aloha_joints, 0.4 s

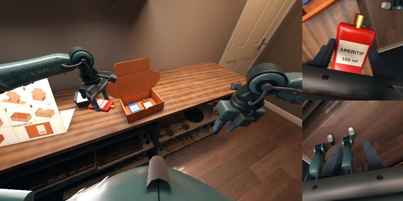R joints 104 67 -98 130 -84 90 62, 345 -251 1086, 1 0 -100, 0 -100 0, 40. L joints 95 55 -90 105 -86 92 -49, 451 248 1088, 0 -2 -100, -99 17 -1, 64. Torso joints 487. Base. Head 3 42. Camera 113 4 1422, 74 4 -67, 5 -100 0
[1.655, 0.954, -1.569, 1.840, -1.498, 1.611, -0.854, 0.58, 1.809, 1.174, -1.715, 2.264, -1.459, 1.567, 1.081, 0.36, 0.487, 0.000, 0.000, 0.000, 0.051, 0.733]

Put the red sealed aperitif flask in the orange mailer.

[1.656, 0.953, -1.569, 1.839, -1.498, 1.613, -0.854, 0.54, 1.810, 1.174, -1.715, 2.265, -1.460, 1.566, 1.082, 0.36, 0.487, 0.032, -0.064, 0.161, 0.051, 0.730]
